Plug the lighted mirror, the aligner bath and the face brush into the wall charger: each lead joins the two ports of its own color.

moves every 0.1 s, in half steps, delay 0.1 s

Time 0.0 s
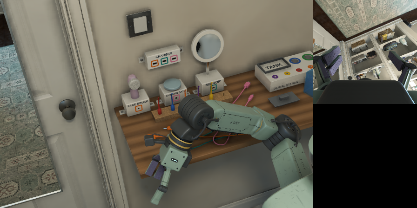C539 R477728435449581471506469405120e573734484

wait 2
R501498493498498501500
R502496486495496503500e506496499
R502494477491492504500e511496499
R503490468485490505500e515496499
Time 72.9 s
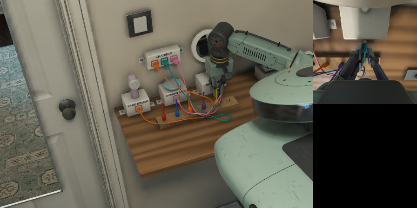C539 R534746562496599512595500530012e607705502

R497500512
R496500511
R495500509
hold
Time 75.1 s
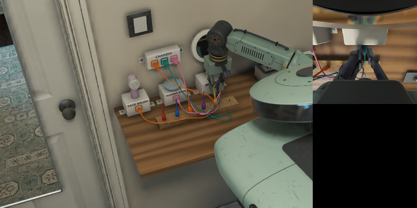C539 R533746565496599513595500530012e606705503

R499500498
R499500498500500500500
hold
R499500498500500500510
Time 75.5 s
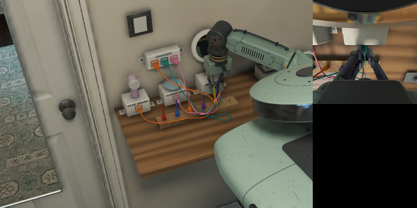C539 R533746565496599513595500530012e606705503

hold
hold
hold
R502498499
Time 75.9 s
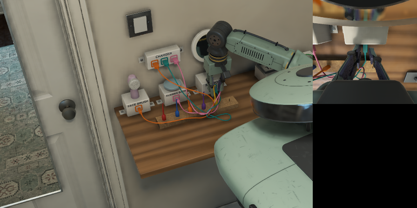C539 R533746564496599513595500530022e606705503

R502482499e499484494
R505462496
R510432493
R516412488
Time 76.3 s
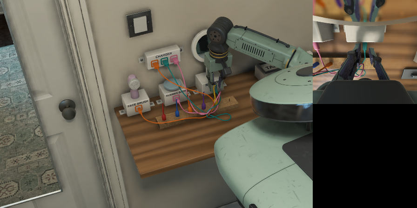C539 R534738563496599513595500530022e606701502

R523412478503500501500e505462473
R529422468508498503540e521466461
R533438453521492508540e555486439
R535450439535488512540e585510418
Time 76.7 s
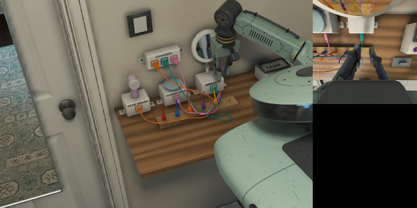C539 R539723559494598517595500531026e608696497

R537464427545484516540e602538403
R530474424546484518533e598558403
R524486429536488516500e578562417
R516492444524492513500e550550441
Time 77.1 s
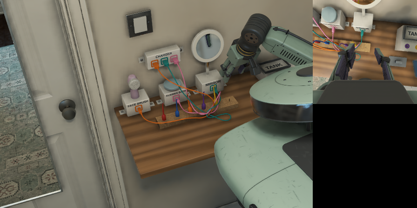C539 R546716543480587546591500541059e627702478

R507498463512494507500
R503500479
R502500490
hold
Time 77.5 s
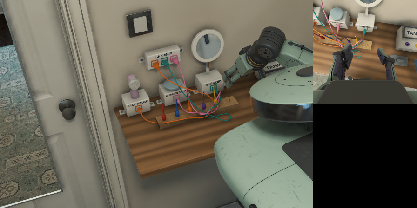C539 R548715536474581552590500544070e634709469

R499500498500500500500
hold
R500500500
hold
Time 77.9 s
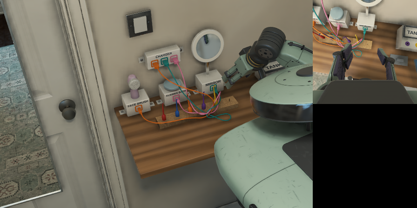C539 R548715536474581552590500544070e635709469

hold
hold
hold
hold
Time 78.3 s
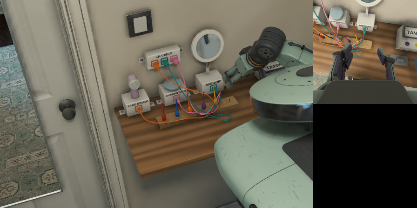C539 R548715536474581552590500544070e635709469

hold
hold
hold
hold
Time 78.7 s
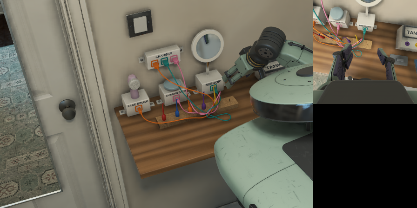C539 R548715536474581552590500544070e635709469

done
